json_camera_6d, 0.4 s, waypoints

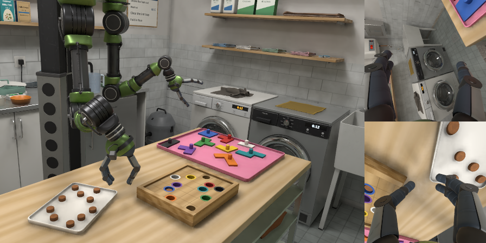R -199 186 996, -6 96 29, -100 -6 -1, 42, tips 0 -30 145, 12 29 146, -12 29 147. L 64 -158 1749, 86 47 17, -50 83 24, 126, tips 0 75 145, 12 -74 147, -12 -74 147. Base. Camera 548, 7 -95 -29
{"right": {"position": [-0.199, 0.186, 0.996], "rotation": [-0.004, 0.288, -0.958, -0.998, -0.060, -0.014], "gripper": 0.042, "thumb": [0.000, -0.030, 0.145], "index": [0.012, 0.029, 0.146], "middle": [-0.012, 0.029, 0.147]}, "left": {"position": [0.064, -0.158, 1.749], "rotation": [0.030, 0.293, -0.956, -0.504, 0.830, 0.239], "gripper": 0.126, "thumb": [0.000, 0.075, 0.145], "index": [0.012, -0.074, 0.147], "middle": [-0.012, -0.074, 0.147]}, "base": [0.000, 0.000, 0.000]}

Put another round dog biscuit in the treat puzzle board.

{"right": {"position": [-0.310, 0.197, 0.990], "rotation": [-0.069, 0.282, -0.957, -0.995, -0.090, 0.046], "gripper": 0.042, "thumb": [0.000, -0.030, 0.146], "index": [0.012, 0.030, 0.146], "middle": [-0.012, 0.029, 0.147]}, "left": {"position": [0.064, -0.157, 1.749], "rotation": [0.030, 0.293, -0.956, -0.504, 0.830, 0.239], "gripper": 0.126, "thumb": [0.000, 0.075, 0.145], "index": [0.012, -0.074, 0.147], "middle": [-0.012, -0.074, 0.147]}, "base": [0.000, 0.000, 0.000]}
